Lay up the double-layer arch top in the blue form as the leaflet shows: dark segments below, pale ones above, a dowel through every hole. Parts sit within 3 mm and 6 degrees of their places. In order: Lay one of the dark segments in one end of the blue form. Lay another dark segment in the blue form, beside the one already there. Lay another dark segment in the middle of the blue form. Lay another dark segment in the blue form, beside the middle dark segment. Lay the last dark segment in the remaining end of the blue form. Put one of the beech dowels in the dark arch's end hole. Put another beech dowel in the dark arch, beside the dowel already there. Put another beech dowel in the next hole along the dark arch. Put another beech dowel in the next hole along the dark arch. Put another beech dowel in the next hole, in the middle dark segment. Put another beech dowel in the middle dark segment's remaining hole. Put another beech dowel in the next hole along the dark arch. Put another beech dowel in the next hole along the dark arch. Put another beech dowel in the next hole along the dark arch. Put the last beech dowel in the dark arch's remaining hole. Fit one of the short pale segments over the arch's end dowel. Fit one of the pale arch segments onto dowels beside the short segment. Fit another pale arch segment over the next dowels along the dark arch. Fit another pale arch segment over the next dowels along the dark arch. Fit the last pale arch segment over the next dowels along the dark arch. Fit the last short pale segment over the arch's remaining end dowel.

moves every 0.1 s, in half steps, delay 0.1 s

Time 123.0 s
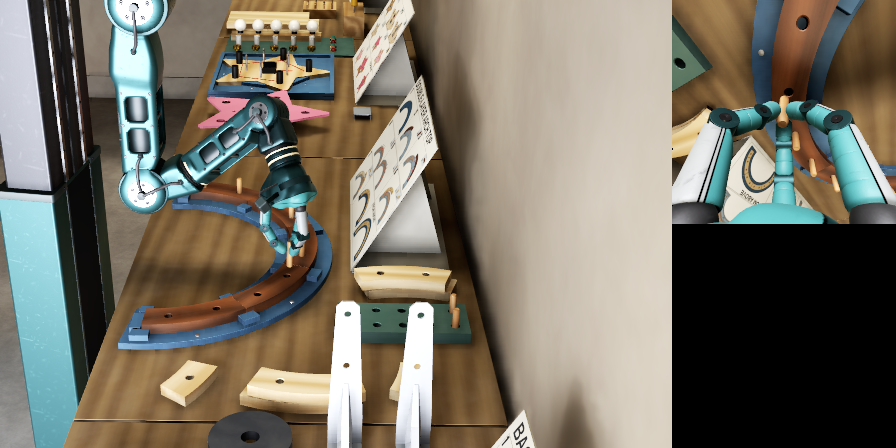C527 R483717645501600500446501584008t500487652i510506652m490506652e416693662

R497510500
hold
hold
R500500500
R501502501501502501500m505496498
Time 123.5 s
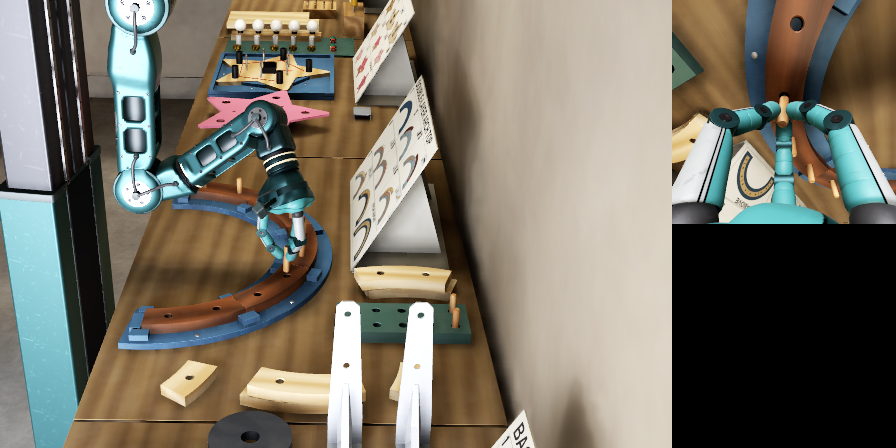C527 R482718645500600500446500584008t500487652i510506652m490506652e415693662

R501506501
R501510501
R499512501
R499512501
